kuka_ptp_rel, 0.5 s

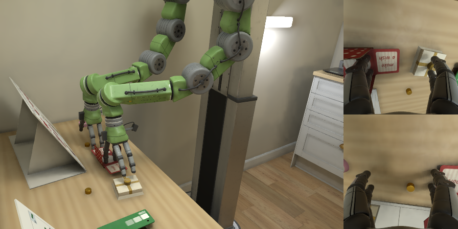R joints -16 7 17 63 24 -106 -47, 494 -120 25, 3 -17 -99, -14 98 -17, 126, tips 18 -74 147, 18 74 147, -18 73 147, -18 -74 147. L joints -15 -9 43 52 133 110 78, 458 151 40, -3 21 -98, -14 97 21, 126, tips 18 74 147, 18 -74 147, -18 -74 147, -18 74 147. Torso joints 827. Base. Camera 725 1001 625, -44 -80 -39, -89 46 6

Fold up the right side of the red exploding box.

R: PTP_REL {A1 -0.44, A2 -0.45, A3 1.13, A4 0.65, A5 0.94, A6 -1.93, A7 1.14}
R: SET_middle({middle_x 0.0, middle_y 1.2, middle_z -0.7})
